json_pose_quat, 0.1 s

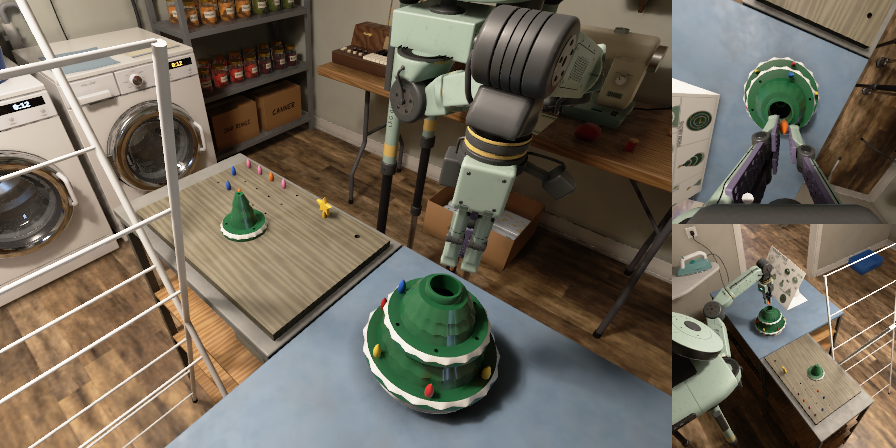R 687 333 241, 0 -1 -100, -96 -29 1, 11. Base. Camera 1077 446 591, -59 -49 -63, -64 77 1
{"arm": {"position": [0.687, 0.333, 0.241], "rotation": [0.006, 0.803, -0.596, 0.004], "gripper": 0.011}, "base": [0.000, 0.000, 0.000]}

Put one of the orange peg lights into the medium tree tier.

{"arm": {"position": [0.693, 0.378, 0.209], "rotation": [0.001, 0.836, -0.548, -0.001], "gripper": 0.007}}
